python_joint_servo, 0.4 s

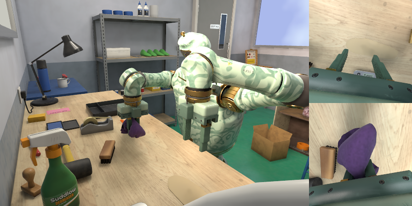R joints 111 -14 -80 53 -134 125 114, 540 111 967, 1 0 -100, -100 1 -1, 18. L joints 153 66 -119 97 157 -129 73, 481 407 1049, 0 -1 -100, 2 100 -1, 62. Torso joints 204. Base. Camera 827 795 1319, -47 -83 -30, -87 49 0
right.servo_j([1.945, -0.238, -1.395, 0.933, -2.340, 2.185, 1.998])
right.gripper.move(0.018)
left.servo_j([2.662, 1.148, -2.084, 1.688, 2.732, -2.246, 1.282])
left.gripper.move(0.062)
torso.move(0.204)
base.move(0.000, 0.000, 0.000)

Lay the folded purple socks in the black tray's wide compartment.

right.servo_j([2.019, 0.040, -1.361, 1.318, -2.284, 2.309, 2.053])
right.gripper.move(0.009)
left.servo_j([2.663, 1.148, -2.085, 1.689, 2.732, -2.246, 1.283])
